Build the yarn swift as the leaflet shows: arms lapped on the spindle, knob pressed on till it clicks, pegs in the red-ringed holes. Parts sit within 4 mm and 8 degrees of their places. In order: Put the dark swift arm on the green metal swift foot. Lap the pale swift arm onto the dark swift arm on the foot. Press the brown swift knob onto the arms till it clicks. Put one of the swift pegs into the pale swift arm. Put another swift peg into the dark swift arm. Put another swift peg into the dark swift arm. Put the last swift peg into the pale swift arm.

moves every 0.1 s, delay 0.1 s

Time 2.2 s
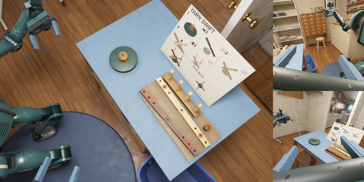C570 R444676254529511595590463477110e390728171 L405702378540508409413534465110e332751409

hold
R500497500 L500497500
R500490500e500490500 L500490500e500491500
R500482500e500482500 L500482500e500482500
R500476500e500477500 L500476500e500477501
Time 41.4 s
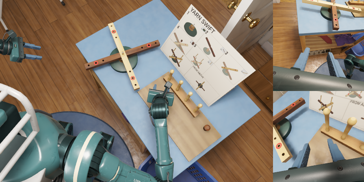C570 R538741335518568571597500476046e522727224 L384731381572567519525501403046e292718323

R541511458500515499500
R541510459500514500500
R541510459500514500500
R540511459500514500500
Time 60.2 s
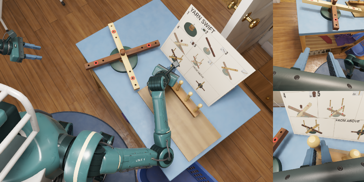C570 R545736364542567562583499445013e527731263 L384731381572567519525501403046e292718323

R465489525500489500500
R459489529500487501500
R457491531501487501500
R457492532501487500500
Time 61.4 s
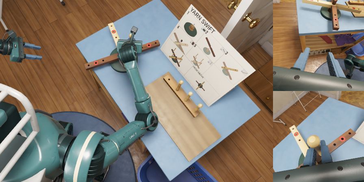C570 R490727403501567574600499499013e509730302 L384731381572567519525501403046e292718323

R456498530501487500500
R456499530501487500500
R458502528500488500500e474492524
R462504526500489500500
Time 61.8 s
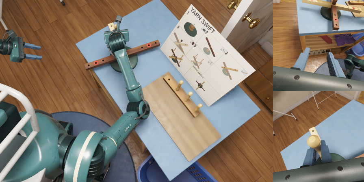C570 R473727414489567573599500516013e499726313 L384731381571567519525501403046e292718323

R468505521501490500500
R477505516501493500500
R486505510500496501500
R493504505500497501500
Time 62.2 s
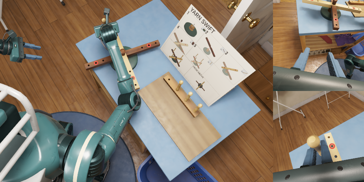C570 R461729422480567571596499528013e492723318 L384731381572567519525501403046e292718323

hold
R500501500
hold
hold
R502501501
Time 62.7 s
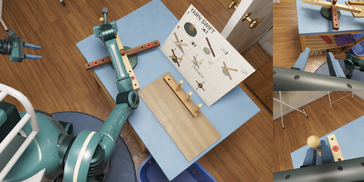C570 R460730423478567571595500530013e492723318 L384731381572567519525501403046e292718323

R505501503
R510501507
R514502509500500499500
R517503511
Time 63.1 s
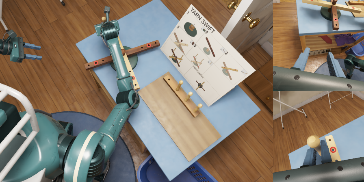C570 R464731425478567571595500530013e492722319 L384731381572567519525501403046e292718323

R518503512
R515505510
R511507507
R506508504
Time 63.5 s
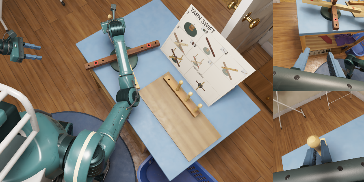C570 R471733430478567571595499530013e492719320 L384731381572567519525501403046e292718323

R503509502
R501510500
R500508500
R500506500
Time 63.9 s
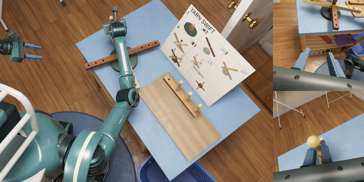C570 R471737430478567571595499530013e492720320 L384731381572567519525501403046e292718323

R500504500
hold
hold
R500505500
R500509500500500500521
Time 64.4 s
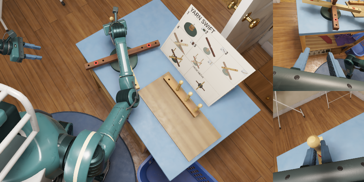C570 R471738430478567571595499530013e492721319 L384731381572567519525501403046e292718323

hold
R500502500
hold
R500500499
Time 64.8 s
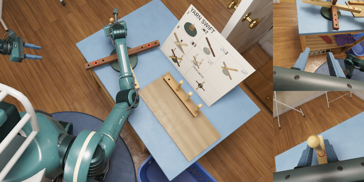C570 R471740430478567571595499530034e492722319 L384731381572567519525501403046e292718323

R501499497
R502497493
R504495485500501500500
R506493478500502500500
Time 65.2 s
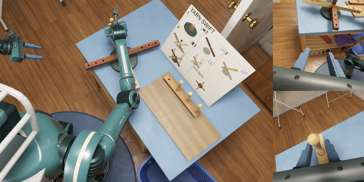C570 R471739428479567571595499530034e495723317 L384731381572567519525501403046e292718323

R508492469500504500500e516516480
R510492463500506500500e518518475
R514494457499508500500e521518471
R518496454499510500500
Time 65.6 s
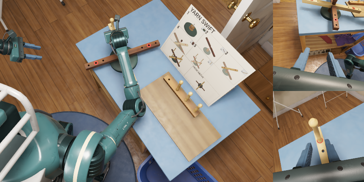C570 R475736414484567573597499523034e503731306 L384731381572567519525501403046e292718323

R523499454499512500500
R527502455500512500500
R530504456500512500500
R532505457499512500500
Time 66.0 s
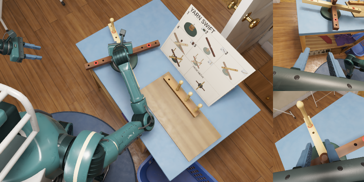C570 R487736392498567574600499504034e512736291 L384731381572567519525501403046e292718323

R534506459499512501500
R536507460499512500500
R538507460499512500500
R539507461500513500500
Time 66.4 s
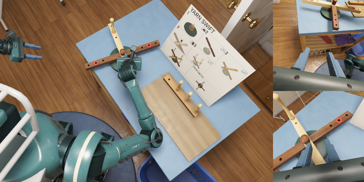C570 R499738377509567573599499489034e521737273 L384731381572567519525501403046e292718323

R540508462500513500500e511496456
R540508463499512500500
R541507465499512500500
R543507465500512500500
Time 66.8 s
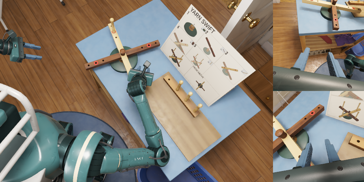C570 R516741361521568571596499472034e526733255 L384731381572567519525501403046e292718323

R543507467500512500500
R543507468499512500500
R543506470499512500500
R543505472500512500500
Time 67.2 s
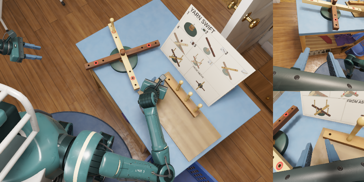C570 R537744346534568565589500454034e527728239 L384731381572567519525501403046e292718323

R537503478500510499500
R529502483499508499500
R519501490499505500500
R511501495500503500500
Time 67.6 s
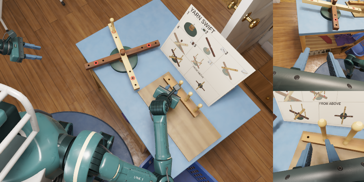C570 R549744339541568561583499444034e525728233 L384731381572567519525501403046e292718323

R505500498
hold
R500500500
hold
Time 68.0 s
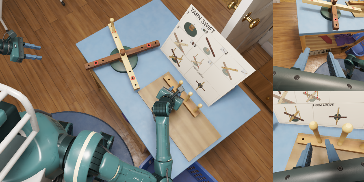C570 R551744338542567561582499443034e525728233 L384731381572567519525501403046e292718323

hold
R502502503
R505504507
R509507513
R511509517
R511509517
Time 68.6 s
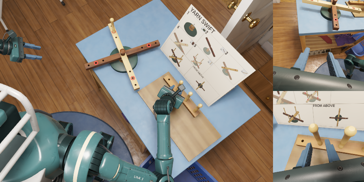C570 R553747342542568560582499443034e527728237 L384731381572567519525501403046e292718323

R510507514
R507505509
R504503505
hold
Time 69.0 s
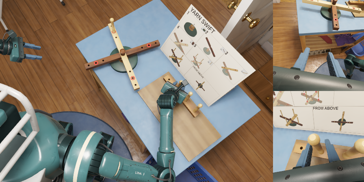C570 R557749347542568560582499443034e527729241 L384731381572567519525501403046e292718323

hold
R499500500500500500466
hold
hold
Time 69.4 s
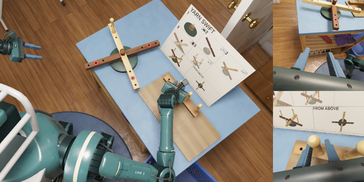C570 R557750348543568560582499443019e527729241 L384731381572567519525501403046e292718323

hold
hold
hold
R500499500
